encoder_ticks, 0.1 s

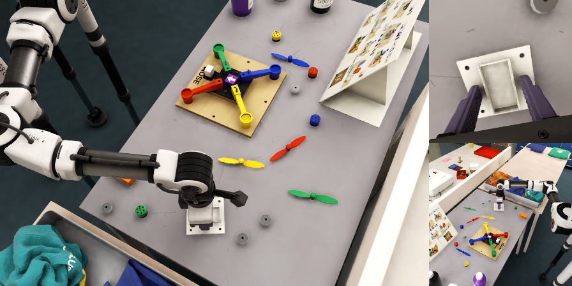R joints 69 90 -96 92 89 -84 -6, 745 -213 18, 0 0 -100, 50 -87 0, 52. Torso joints 538. Base. Camera 965 -440 896, -29 40 -87, 87 48 -7
2832,3067,956,3099,3062,1092,1978,52,538,0,0,2048

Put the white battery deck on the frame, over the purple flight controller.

2832,3067,956,3099,3062,1092,1978,12,538,0,0,2048
